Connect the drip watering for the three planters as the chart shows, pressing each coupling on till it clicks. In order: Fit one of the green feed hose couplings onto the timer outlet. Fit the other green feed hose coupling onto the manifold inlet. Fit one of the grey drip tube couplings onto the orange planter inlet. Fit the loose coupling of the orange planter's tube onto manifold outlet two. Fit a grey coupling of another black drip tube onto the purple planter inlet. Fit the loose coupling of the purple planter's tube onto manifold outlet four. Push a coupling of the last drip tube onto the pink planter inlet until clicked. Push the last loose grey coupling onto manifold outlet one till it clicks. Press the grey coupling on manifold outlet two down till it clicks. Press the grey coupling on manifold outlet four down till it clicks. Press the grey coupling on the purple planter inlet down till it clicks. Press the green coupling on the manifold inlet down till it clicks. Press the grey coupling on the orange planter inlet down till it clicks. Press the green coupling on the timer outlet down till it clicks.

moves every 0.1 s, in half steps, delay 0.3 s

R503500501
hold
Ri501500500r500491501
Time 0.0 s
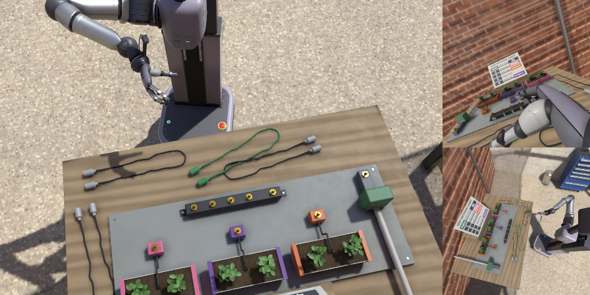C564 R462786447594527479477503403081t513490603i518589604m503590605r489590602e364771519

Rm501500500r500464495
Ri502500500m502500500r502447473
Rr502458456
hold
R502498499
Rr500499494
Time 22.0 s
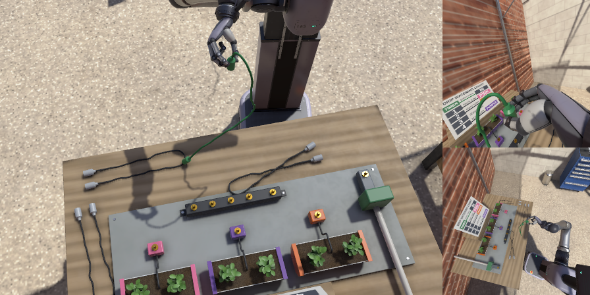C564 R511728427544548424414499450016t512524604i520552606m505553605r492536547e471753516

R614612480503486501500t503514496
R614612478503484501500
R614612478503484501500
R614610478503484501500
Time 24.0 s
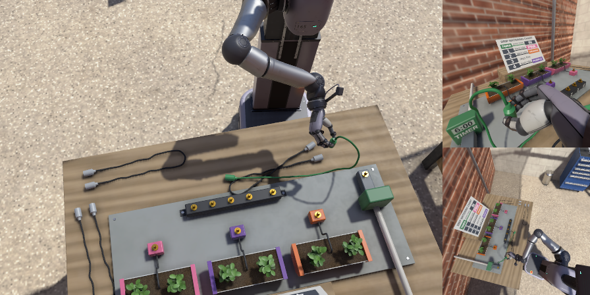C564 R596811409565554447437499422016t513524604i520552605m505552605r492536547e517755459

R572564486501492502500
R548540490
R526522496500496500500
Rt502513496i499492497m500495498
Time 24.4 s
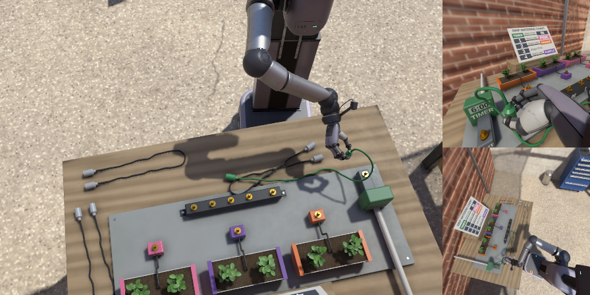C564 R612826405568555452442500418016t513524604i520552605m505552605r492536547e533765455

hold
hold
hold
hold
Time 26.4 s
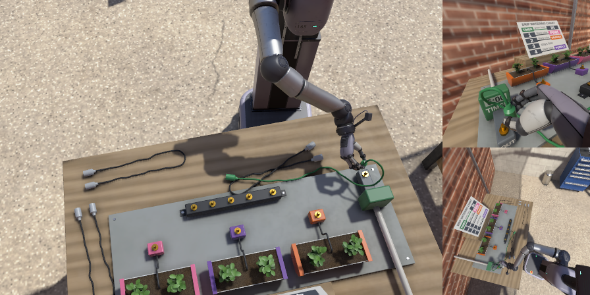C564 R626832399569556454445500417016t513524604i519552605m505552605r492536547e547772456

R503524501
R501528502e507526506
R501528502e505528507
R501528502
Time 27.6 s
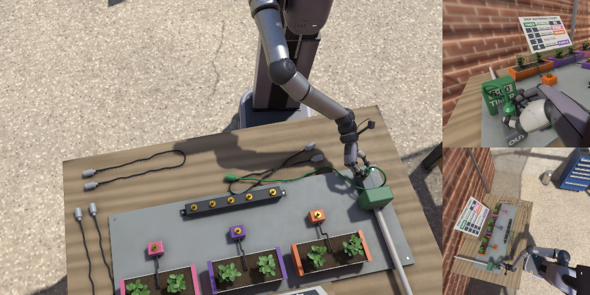C564 R630840396570554453445499417015t515525604i520552606m505552605r492536547e553780458

R501508502
R501502502t497528488
R501496502
R501492502
hold
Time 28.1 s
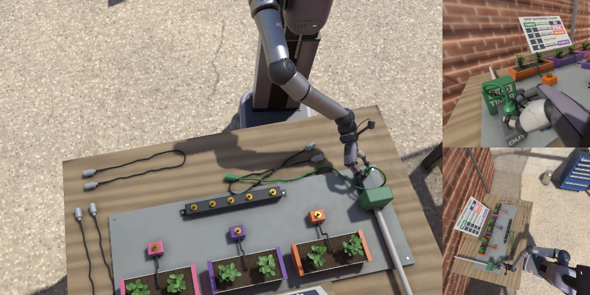C564 R630840396570554453445499417015t516525604i519553606m506552605r492536547e553780458

hold
hold
Rt498522491i500487495m499491496
Rt498520493i500488496m499492497
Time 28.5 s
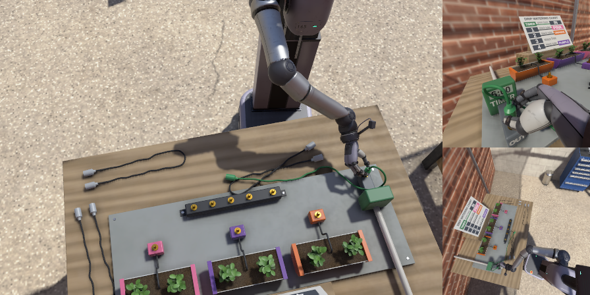C564 R630840396570555454445500417015t513525604i518552605m506552605r492536547e553779458

Rt499522492m499491496
Rt500525490i498487495m499490495
Rt502529487i498486494m499488494
R498500501
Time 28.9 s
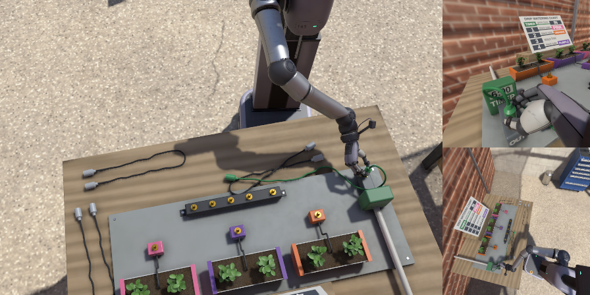C564 R630839396570555454445500417016t511524604i520551605m506552605r492536547e553779458

R498502501t501523491i498489496m499491496
Rt500508498i499497499m500497499
Rt500499500i500501500m500501500
Rt500498500i500502500m500502500
Rt499497500i500503500m500503500
Rt499497500i500504500m500504500
Rt500492500i500510500m500509500r500499504
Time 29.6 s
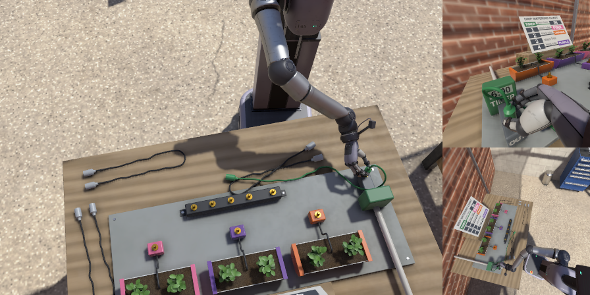C564 R630840396570555454445500417019t512522604i520552605m505553605r492536547e553779458

Rt501494500r500497505
Rt501497500r500498506
Rm500502500r500499505
hold
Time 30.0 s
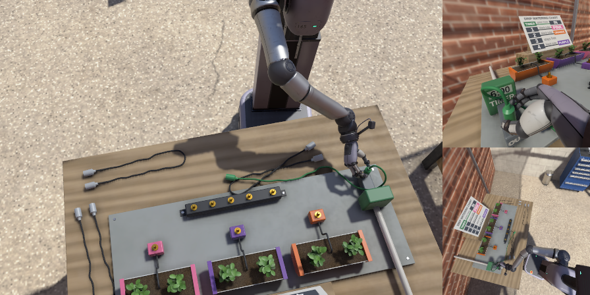C564 R630840396570555454445500417031t511516604i520560605m505560605r492535549e553779458

Rr500500502
hold
Rr500500501
hold
hold
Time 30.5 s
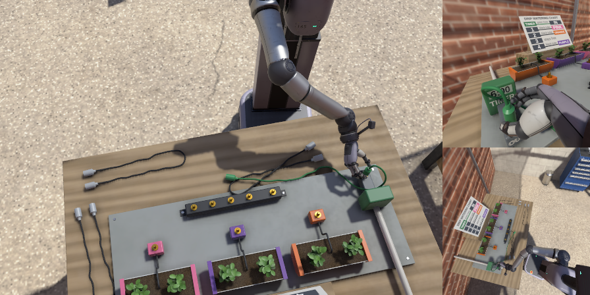C564 R630840396570555454445500417036t512515604i520563605m505563605r492534555e553779458

R481484512
R457470521501500504500
R425454527505498513500
R399448528509494524500
R381448524513492536500
R370454519518490542500
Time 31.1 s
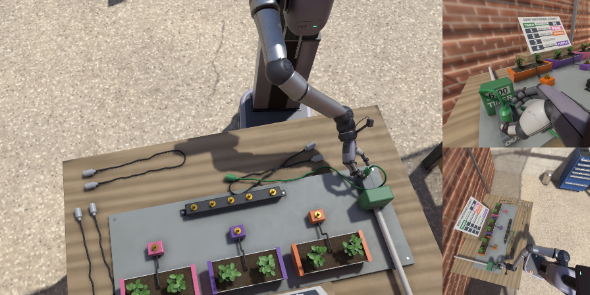C564 R627838398569556454445500417036t512515604i520563605m505563605r492534555e550778457

R364462513520490548500
R362470509521488550500e415406517
R360476504521488550500e421416524
R359482500521488550500
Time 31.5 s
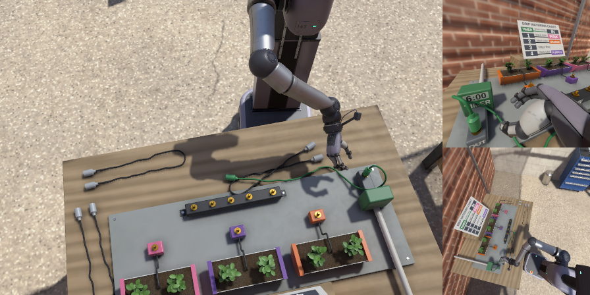C564 R609831401560569461448496414036t512515604i520563605m505563605r492534555e536764455

R360488498521490550500
R361492495521490550500
R362496492521490550500
R361500489521490550500e468452527
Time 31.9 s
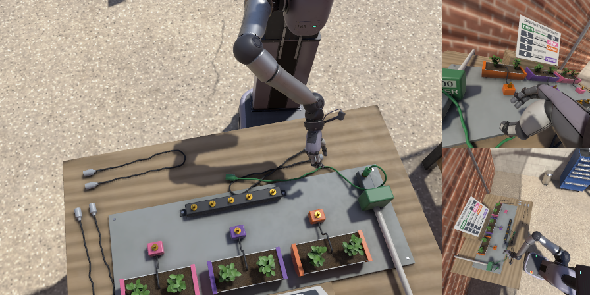C564 R587828402542586472455493411036t512515604i520563605m505563605r492534555e524751458

R360504487521490550500e472464523
R362510486521490550500
R364514485521490550500
R366520485521488550500
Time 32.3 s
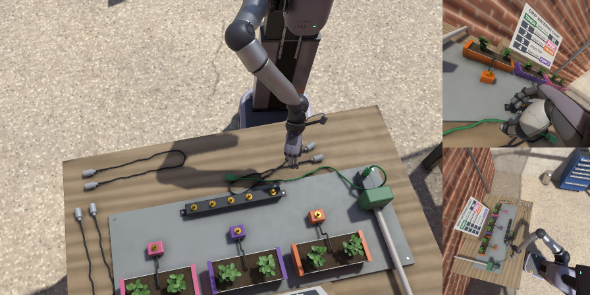C564 R566828401520597484462492408036t512515604i520563605m505563605r492534555e517742462

R366526485521488550500
R367532482521488550500
R373540482520490548500
R384550482520490546500
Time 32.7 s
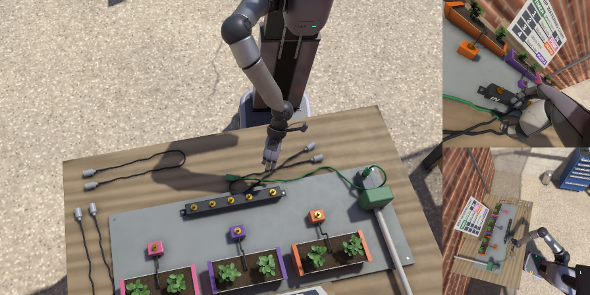C564 R544831399495600495469494405036t512515604i520563605m505563605r492534555e515738465

R407560486518492542500
R434562491515492535500
R462546495509494524500
hold
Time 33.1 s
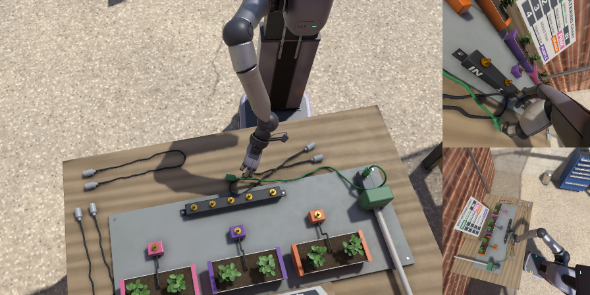C564 R524837396471596505476497403036t512515604i520563605m505563605r492534555e516740463

R494510500
hold
hold
hold
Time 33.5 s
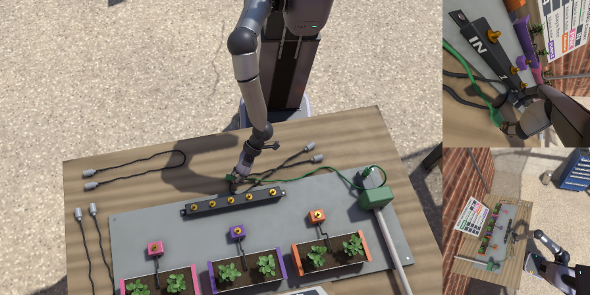C564 R517844395459591509479500402036t512515604i520563605m505563605r492534555e519747460

R491508505502496506500t500503500i500497500m500498500
R481518507502494510500t501506500i500498500e493516498
R476532509502492510500t500503500i500498500
R477540507501494508500t501506499i500497500m500497500r500500499
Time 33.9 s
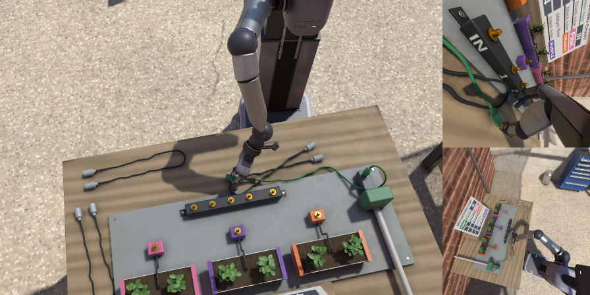C564 R517845395459591509479500402036t512515604i520563605m505563605r492534555e520747460

R483548506t500499500i500499500m500499500r501500500
R491548504t500499500r500500501
R495540504501498502500r500500501
R499526503
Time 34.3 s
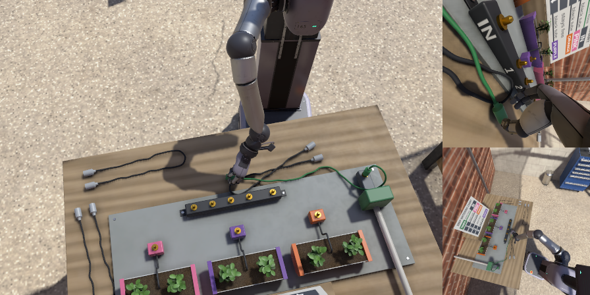C564 R513849396454589508482500402027t513520604i520560605m505560605r492534555e519750459

R501514502
hold
hold
Rt500504500i501497500m500496500
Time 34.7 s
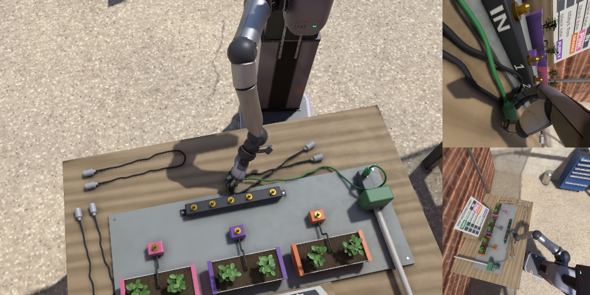C564 R512855396453588508483500401029t513518604i520560605m505560605r492534556e520755458

hold
Rt500504500m500496500
Rt500504500i501497500m500496500
Ri500497500m500496500
